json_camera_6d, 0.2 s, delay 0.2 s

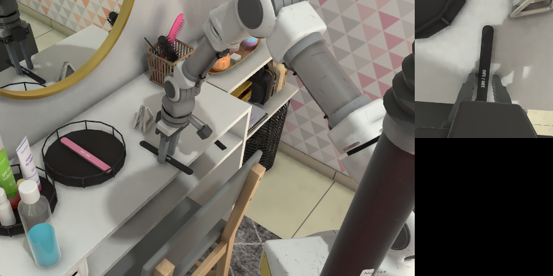R -102 41 1214, -20 63 75, 60 -52 61, 27. Camera 888, 7 -72 -69
{"arm": {"position": [-0.102, 0.041, 1.214], "rotation": [-0.776, -0.570, 0.271, 0.598, -0.525, 0.606], "gripper": 0.027}}

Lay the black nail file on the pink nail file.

{"arm": {"position": [-0.102, 0.037, 1.209], "rotation": [-0.775, -0.570, 0.271, 0.598, -0.525, 0.606], "gripper": 0.000}}
